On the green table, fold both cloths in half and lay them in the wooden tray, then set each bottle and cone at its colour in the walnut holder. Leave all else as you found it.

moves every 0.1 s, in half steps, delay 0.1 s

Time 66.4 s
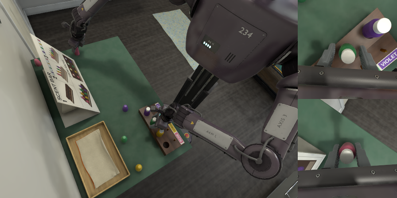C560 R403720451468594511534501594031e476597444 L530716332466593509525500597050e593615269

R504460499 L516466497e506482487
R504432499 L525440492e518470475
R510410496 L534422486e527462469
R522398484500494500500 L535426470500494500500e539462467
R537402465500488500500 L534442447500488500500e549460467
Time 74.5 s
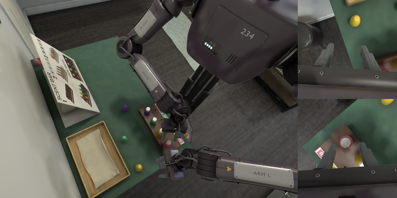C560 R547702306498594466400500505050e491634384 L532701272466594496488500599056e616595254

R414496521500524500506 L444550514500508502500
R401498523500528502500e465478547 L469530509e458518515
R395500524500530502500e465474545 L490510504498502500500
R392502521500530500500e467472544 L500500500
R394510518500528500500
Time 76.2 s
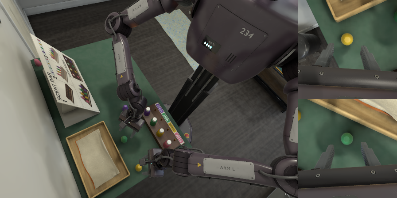C560 R495712313482594470413499550056e479625405 L519712275466594498495500600056e601602259

hold
hold
hold
R498508502500500498500
R498520502
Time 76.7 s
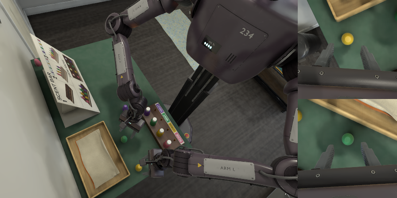C560 R496712313482594470413499550056e479626404 L519712274466594498495500600056e601602259

R495538495
R494550487e509510470
R493550485500500500500e509510468
R494542487500500500470
R497528492
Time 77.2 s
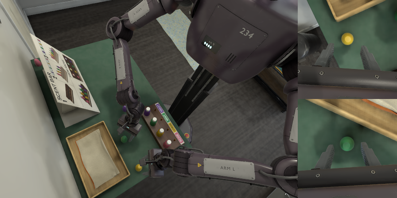C560 R494723310483594470414500550056e481627400 L519713274466594498495500600056e601602259

R500512498
R500504502
hold
hold
hold
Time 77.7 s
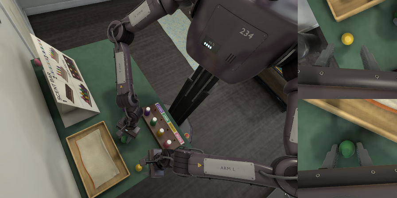C560 R493727309483594470413500550032e482629398 L519712274466594498495500600056e602602259

hold
hold
R502482502500500500490
R502462502
R502434502
R505412503e484482511
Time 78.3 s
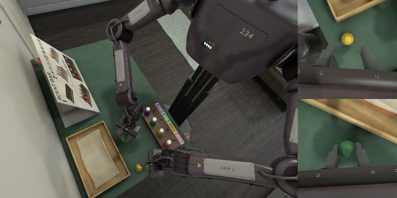C560 R493721309483594471413500550032e481628399 L519713274466594498495500600056e602602259

R512400512500502500500e484482513
R526398522e490488514
R545410539500504500500e498498514
R560426553
R572456565502504502500
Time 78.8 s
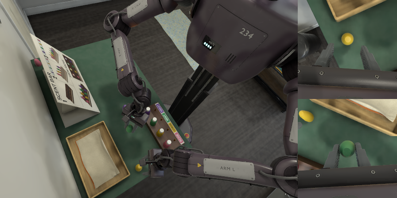C560 R500696315483594470415501552032e478624405 L519713274466594498495500600056e602602259

R579480570502506502500
R583494571500506500500
R585502568500504500500e528522520
R587514558500504500500e535528516
R589526543500504500500e527524505
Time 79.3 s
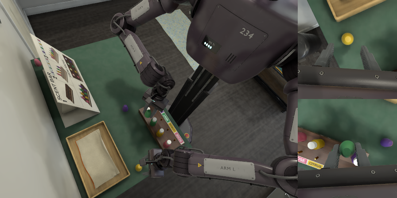C560 R522692334481594471417500556032e483630411 L519712274466594498495500600056e601602259

R581542524500504500500e496500474
R567554511500504500500e476484445
R554564505e477482427
R543572505500502498500e485486415
R531564503
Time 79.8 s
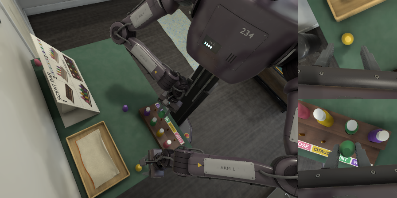C560 R541706339479594472419499559032e484631402 L519713274466594498495500600056e601602259

R516538501
R507516503500500500500
hold
L500498502
hold
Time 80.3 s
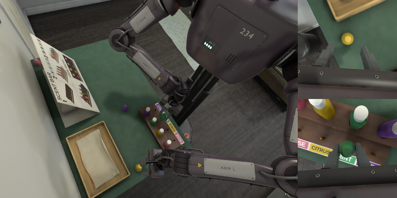C560 R544714339480594472419500559032e483629391 L519712274466594498495500600056e602602259

hold
R502506502498500500500 L496508501
R500514502496500503500 L492520501502500500500
R500524502 L486536502
R501530504498500500500 L482548501
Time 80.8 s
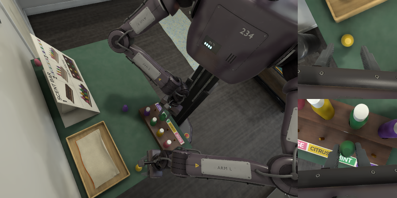C560 R544716339478593471419500559032e483628388 L518716274466594499495500600056e600604260

R501532504 L482550503
R500526502498500500519 L486542502498500502470
R500516502 L492524501
R502508500 L498510500500500500500
R502504502
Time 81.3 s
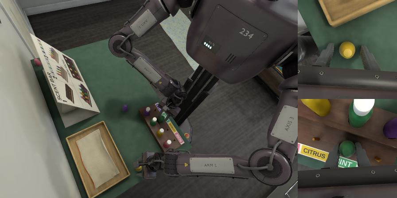C560 R544723339478593470419500559032e484627382 L513727274465594499496500600056e594611266

L500500502
hold
hold
hold
hold
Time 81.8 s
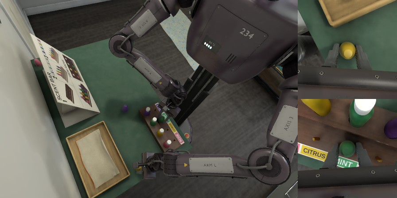C560 R544724339478593470419500559043e484627382 L513727274466594499495499600033e594612266

L500498502500500500490
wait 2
R505484505 L502484502
R508466513 L502464502e504476485
R514442522 L502434502e510460476
R517420529500502500500 L505410505e521452470
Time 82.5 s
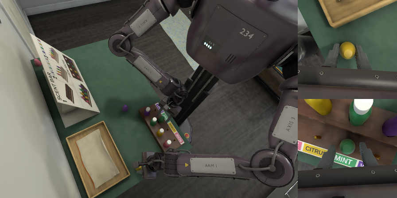C560 R545720340478593470419500559051e483628384 L513723274466594499495499600033e594609264

R504410536500506500500 L513400518500496500500e529452471
R481410540500512500500 L526402534500490500500e534458474
R454418540500520500500 L539414552500486500500e533466480
R432430542500524500506 L550432566500482500500
R411456538502528500500 L558456577500478500500
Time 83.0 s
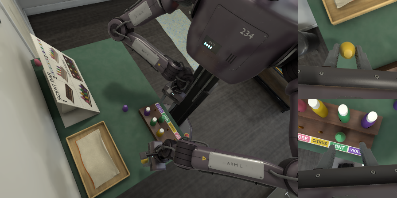C560 R542697349477593472425501566051e481627408 L519698281466594497489500599033e604597257

R400484530502530500500 L561478581500478498500
R398514522500528500500 L558492575500480498500e499518506
R402538511500524500500 L550498566500482500500e491518508
R407554504500522500500 L547500561500484500500e492524510
R414562505502520500500 L547502559500484500500e488530514
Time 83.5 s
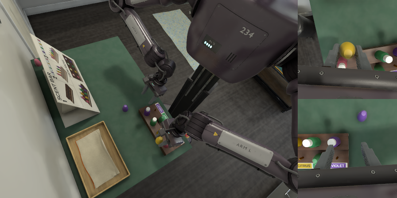C560 R515695356471594480444501583057e480616434 L534692302467594489469500595033e607600257

R421564502500518502500 L555506570500480500500e481540521
R438562503500514500500 L562514578500478500500e475556533
R462540501500508500500 L557536571500480500500e484562537
R488518502 L545564559500484500500e506562535
R500504500 L529582538500490500500e498532523
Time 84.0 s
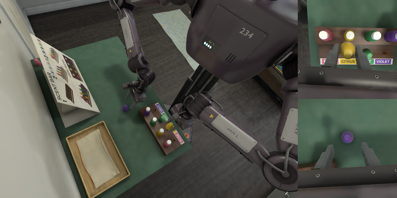C560 R496711357469594485457500590057e480615435 L548696320470594484453500588033e603613264

L517584513e475502508
L504560499e472490501
L499534496e482492501
Le492494499
L502502500
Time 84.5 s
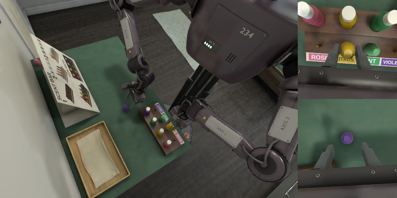C560 R496712356469594486457500590057e480615434 L552714325471594482449500586033e599617268

hold
hold
hold
hold
R500508498 L504504499498500502500
